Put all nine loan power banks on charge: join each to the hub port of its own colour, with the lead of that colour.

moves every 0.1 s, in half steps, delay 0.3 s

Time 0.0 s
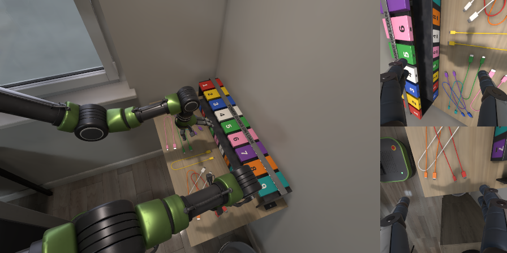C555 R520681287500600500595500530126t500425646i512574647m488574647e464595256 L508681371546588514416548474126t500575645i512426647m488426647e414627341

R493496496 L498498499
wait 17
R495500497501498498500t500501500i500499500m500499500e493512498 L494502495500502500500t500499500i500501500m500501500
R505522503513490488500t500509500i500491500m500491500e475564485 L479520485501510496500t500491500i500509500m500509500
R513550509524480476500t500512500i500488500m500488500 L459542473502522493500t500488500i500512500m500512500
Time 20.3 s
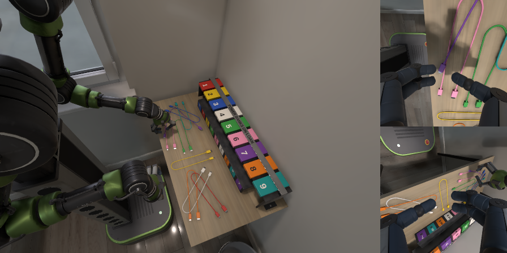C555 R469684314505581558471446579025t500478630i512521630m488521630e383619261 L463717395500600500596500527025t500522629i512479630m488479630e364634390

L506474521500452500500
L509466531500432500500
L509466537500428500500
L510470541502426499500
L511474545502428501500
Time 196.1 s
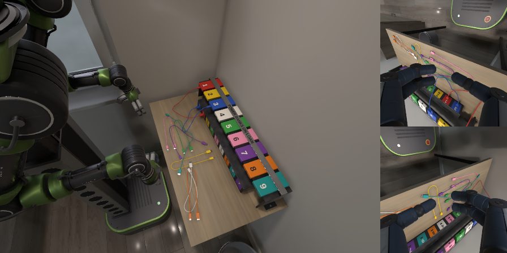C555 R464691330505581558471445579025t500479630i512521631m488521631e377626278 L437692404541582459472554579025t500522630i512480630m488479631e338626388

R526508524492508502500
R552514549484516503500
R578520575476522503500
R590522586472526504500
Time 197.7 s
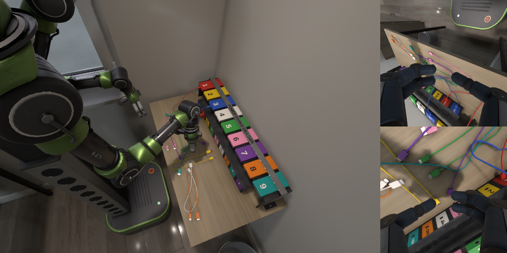C555 R511706375517596522512475596025t500479630i512521631m488521631e448647318 L437693404541582459472554579025t500522630i512480630m488479631e338626388

R506538507484510515500
R499518498
R497504497497502503500
hold
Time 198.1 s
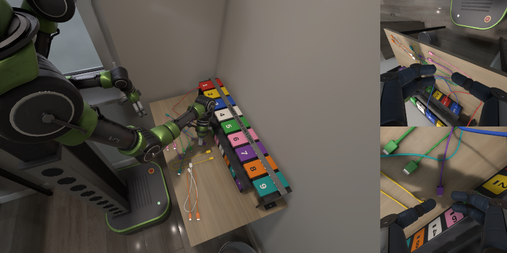C555 R518716382508599509526489596025t500479630i512521631m488521631e462639333 L437693404541582459471554579025t500522630i512480630m488479631e338626388

hold
hold
R499512498497506503500
R498526499493512506500
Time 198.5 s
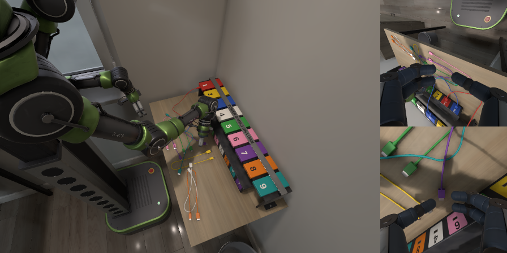C555 R518717382506600507527492596025t500479630i512521631m488521631e463639334 L437693404541582459472554579025t500522630i512480630m488479631e338626388

R498536501492516509500
R498538501492516509500
R498536501493512506500
R499534498
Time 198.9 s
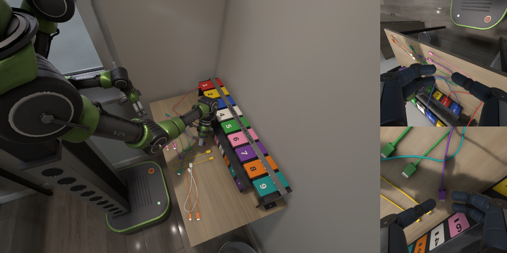C555 R518720382503600504532495595025t500479630i512521631m488521631e467636337 L437693404541582459472554579025t500522630i512480630m488479631e338626388

R499530498
R499524498
R498514499
R498510499t500504501i500496500m500496500
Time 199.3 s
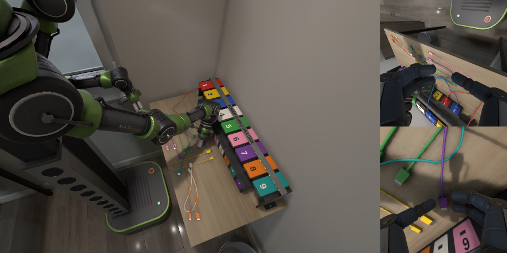C555 R518727382500600500538500593025t500479630i512521631m488521631e473631343 L437693404541582459472554579025t500522630i512480630m488479631e338626388

Ri500495500m500495500
Ri500495500m500495500
Rt500503501i500495500m500495500
Rt500503501i500495500m500495500
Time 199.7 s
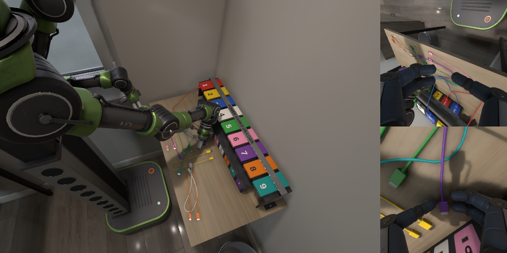C555 R518728382500600500538500592022t500480628i512519631m488519631e474629344 L437693404541582459472554579025t500522630i512480630m488479631e338626388

Rt500503501i500495500m500495500
Rt500498501i500495500m500500501
Ri500495500m500501500
Ri500495500
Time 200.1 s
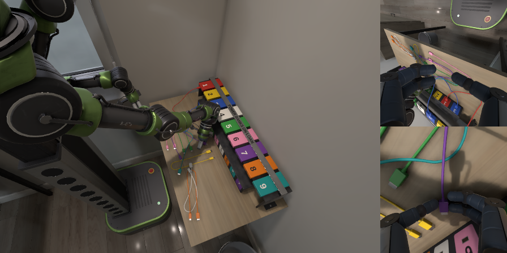C555 R518729382500600500538500592013t500484628i512513630m488514631e474629344 L437693404541582459472554579025t500522630i512480630m488479631e338626388

Rt500498502i500495500
Rt500498502
Ri500496500
Rt500498502i500495500
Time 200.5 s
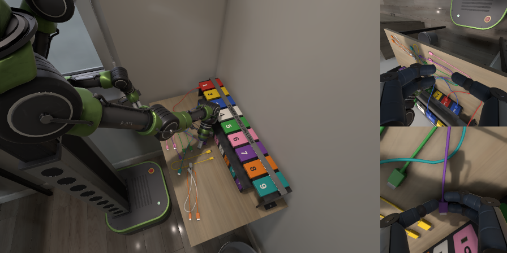C555 R518729382500600500538500592011t500483627i512508630m488514630e474629344 L437693404541582459472554579025t500522630i512480630m488479631e338626388

hold
Ri500495500
Ri500495500
Rt500500501i500499500m500499500
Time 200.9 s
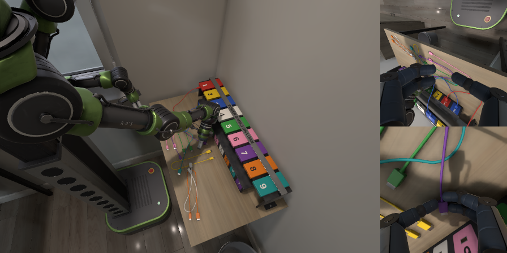C555 R518729382500600500538500592010t500483628i512506630m488514630e474629344 L437693404541582459472554579025t500522630i512480630m488479631e338626388

Rt500502500i500498499m500497499
Rt500503499i500498498
hold
hold
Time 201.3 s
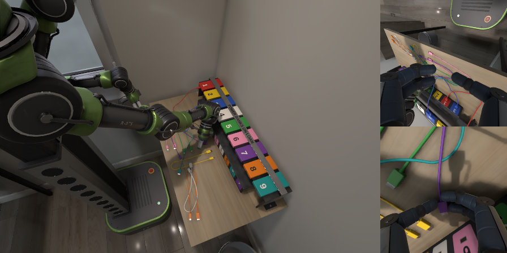C555 R518729382500600500538500592010t500482628i512504631m488514630e474629345 L437693404541582459472554579025t500522630i512480630m488479631e338626388

R496500495t500504499i500495498m500496498
R496492495t500507497i500493496m500494497
R496486495
R499478498t500507497m500494497
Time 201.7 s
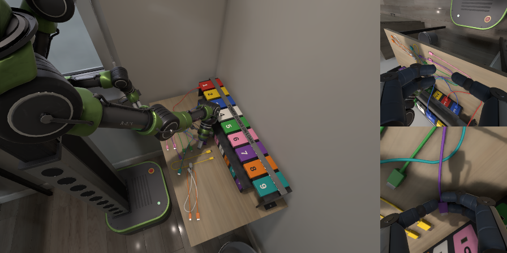C555 R518729382500600500538500592009t500483627i512505630m488513630e474629344 L437693404541582459472554579025t500522630i512480630m488479631e338626388

R499476498
R497474497502500499500
R495472489508502493500
R491470478514504485500t500507497
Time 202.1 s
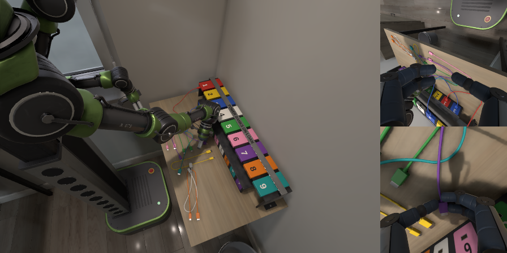C555 R518726382500600500538500593007t500484627i512504630m488513630e471632342 L437693404541582459472554579025t500522630i512480630m488479631e338626388

R485462463522504477500
R479450450529502471500
R474432439530500468500
R469414430530498468500
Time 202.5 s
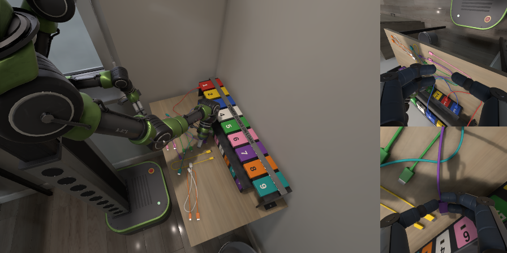C555 R517722380505600506539493592007t500484627i512504630m488513630e462640331 L437693404541582459472554579025t500522630i512480630m488479631e338626388

R463400432526496469500
R460392437521492471500
R458386448513486467500
R457384459504480463500
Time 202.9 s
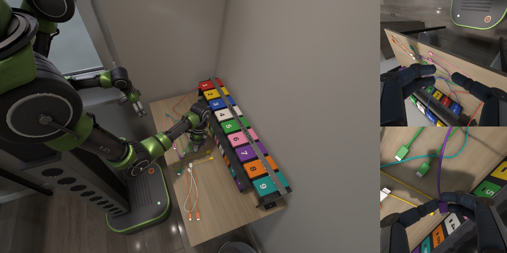C555 R513709370523594523535469588007t500484627i512504630m488513630e442648310 L437693404541582459472554579025t500522630i512480630m488479631e338626388

R456386471494472458500
R458392479481466451500
R463398486474466447500
R467404489469466444500
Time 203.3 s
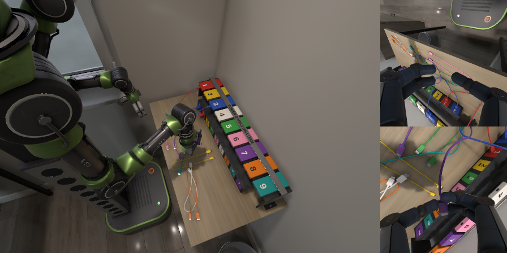C555 R506689361539586533520458588007t500484627i512504630m488513630e428649296 L437693404541582459472554579025t500522630i512480630m488479631e338626388

R474408491467470445500
R476408490467472443500
R481402491466474441500
R483394491468478441500
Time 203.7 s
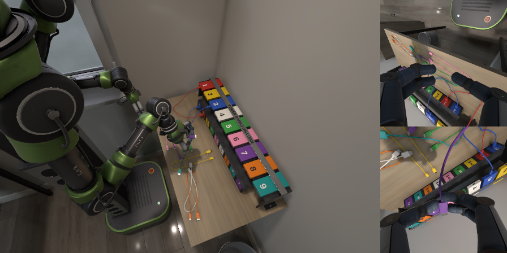C555 R500671358558576530489470595007t500484627i512504630m488513630e425647285 L437693404541582459472554579025t500522630i512480630m488479631e338626388

R487384491478484446500
R493378496491490455500
R503384518506496469500
R512394540518500482500
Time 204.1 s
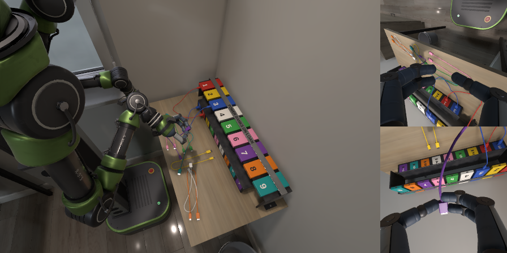C555 R497653356577558527469497595007t500485627i512504630m488513630e428646278 L437693404541582459472554579025t500522630i512480630m488479631e338626388

R519406559522500491500
R521418565524502495500
R524424562524502495500
R525426555522502496500
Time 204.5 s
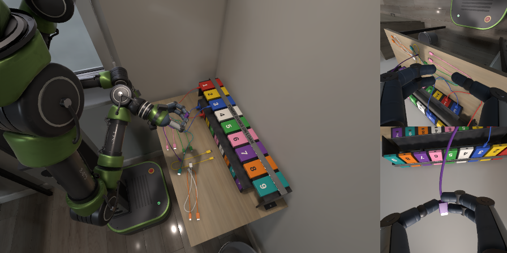C555 R498632360585543531467499594007t500485627i512504630m488513630e431648286 L437693404541582459472554579025t500522630i512480630m488479631e338626388

R524426547522502496500
R525424541520504496500i500493497
R527422536522504496500
R529418533521504494500
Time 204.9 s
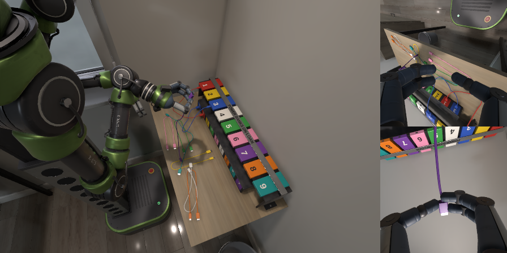C555 R502618370586536535468487594007t500485627i512504630m488513630e434649303 L437693404541582459472554579025t500522630i512480630m488479631e338626388

R529418527521504494500m500493497
R527424521519504494500
R518448511
R509472503t500507497
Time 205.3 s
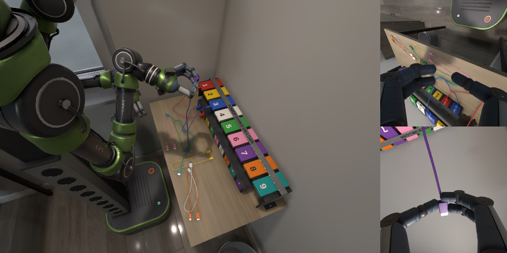C555 R507604377588529537469476592006t500485627i512503630m488513630e438647319 L437693404541582459472554579025t500522630i512480630m488479631e338626388

hold
hold
hold
R498500499502500499500i500493496
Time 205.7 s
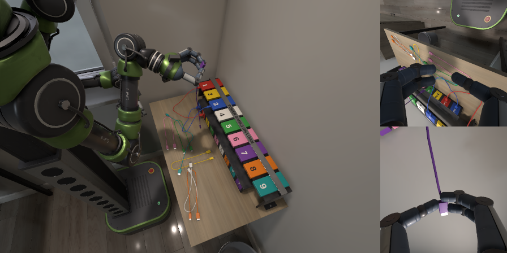C555 R510596380589525538470470591006t500484627i512503630m488513630e441646326 L437693404541582459472554579025t500522630i512480630m488479631e338626388

hold
hold
R499500498
hold
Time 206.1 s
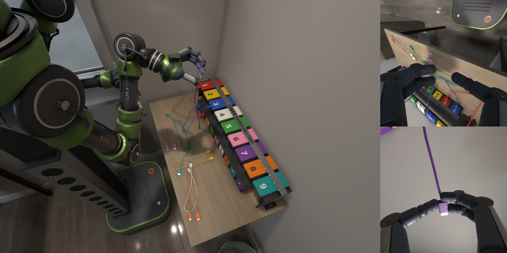C555 R510596379589525538470470590006t500484628i512503630m488513630e441646325 L437693404541582459472554579025t500522630i512480630m488479631e338626388

hold
hold
hold
hold
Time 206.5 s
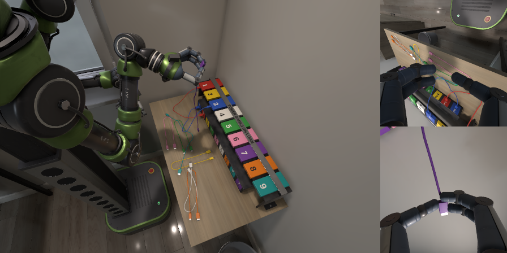C555 R510596380589525538470469590006t500484628i512503630m488513630e441646325 L437693404541582459472554579025t500522630i512480630m488479631e338626388

hold
hold
hold
hold
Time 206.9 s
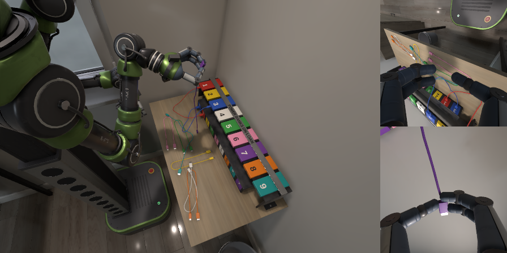C555 R510596380589525538470469590006t500484628i512503630m488513630e441646325 L437693404541582459472554579025t500522630i512480630m488479631e338626388

hold
hold
hold
hold
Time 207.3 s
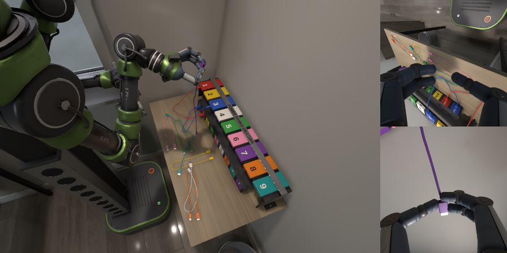C555 R510596380589525538470469590006t500484628i512503630m488513630e441646325 L437693404541582459472554579025t500522630i512480630m488479631e338626388

hold
hold
hold
hold
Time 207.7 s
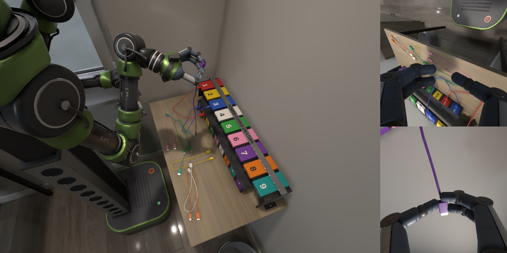C555 R510596380589525538470469590006t500484628i512503630m488513630e441646325 L437693404541582459472554579025t500522630i512480630m488479631e338626388

hold
hold
hold
hold
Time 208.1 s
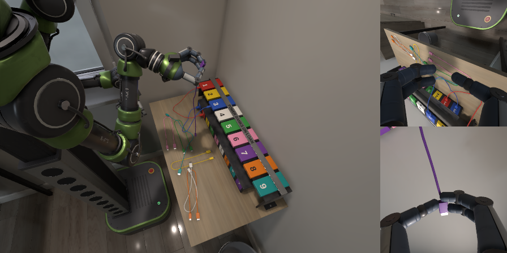C555 R510596380589525538470469590006t500484628i512503630m488513630e441646325 L437693404541582459472554579025t500522630i512480630m488479631e338626388

hold
hold
hold
hold
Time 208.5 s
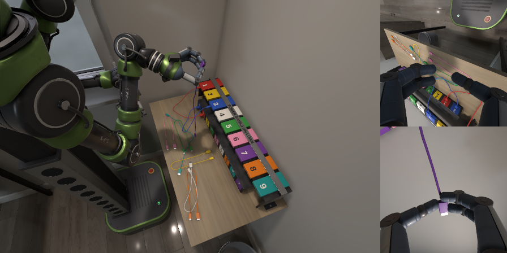C555 R510596380589525538470469590006t500484628i512503630m488513630e441646325 L437693404541582459472554579025t500522630i512480630m488479631e338626388

hold
hold
hold
hold
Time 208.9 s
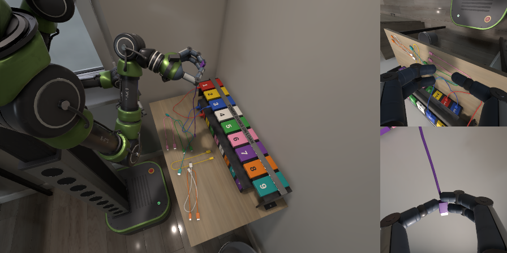C555 R510596380589525538470469590006t500484628i512503630m488513630e441646325 L437693404541582459472554579025t500522630i512480630m488479631e338626388

hold
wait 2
R503500495500502500500
R517500480500506500500t500506498i500495497m500494498
R533500463498512501500t500505498m500495498
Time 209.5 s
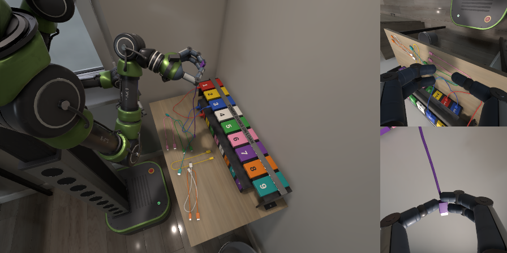C555 R510596380589525538470469590006t500484628i512503630m488513630e441646325 L437693404541582459472554579025t500522630i512480630m488479631e338626388

R544500450498516501500t500504498i500496497
R546500445498520501500t500504498i500496498
R548500442498520501500t500504499m500496498
R545498441496520501500i500497498
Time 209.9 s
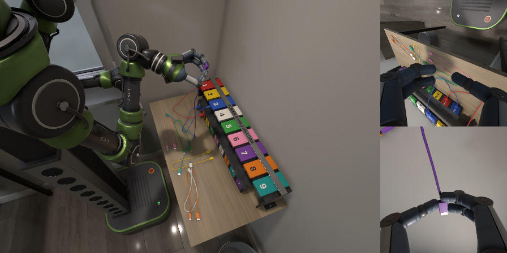C555 R515596375591525532475470592007t500484628i512503630m488513630e442646325 L437693404541582459472554579025t500522630i512480630m488479631e338626388

R543498439496518501500t500504499
R540498438496518501500
R540500438499520502500
R540500436497520503500
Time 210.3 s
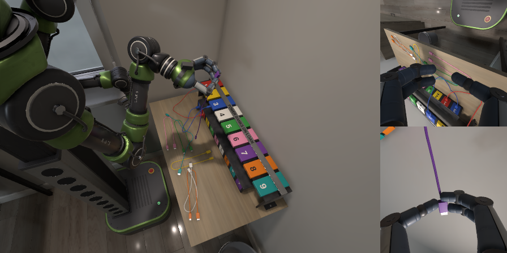C555 R523596364594526521487472595007t500484629i512503631m488513630e445646324 L437693404541582459472554579025t500522630i512480630m488479631e338626388

R537498435497520503500
R535498434496518501500
R530498433498518501500
R528500431499518502500
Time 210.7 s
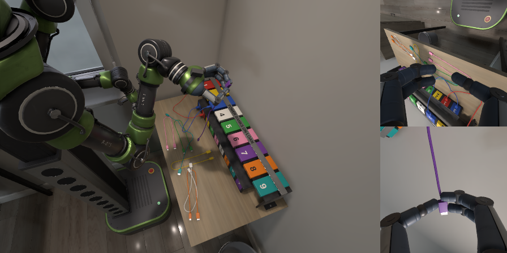C555 R530596353596528510498473596007t500484629i512503631m488513630e448646323 L437693404541582459472554579025t500522630i512480630m488479631e338626388

R525498430497520503500
R525498430497520503500
R523500431497520503500
R521502429497518503500
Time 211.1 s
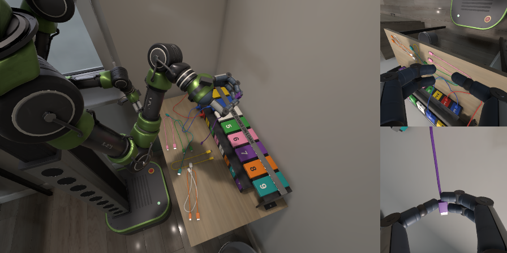C555 R536596341596529499509475596007t500484629i512503631m488513630e451645322 L437693404541582459472554579025t500522630i512480630m488479631e338626388

R518504428497518503500
R514504427497518503500
R510508426495518506500
R507510425496518507500
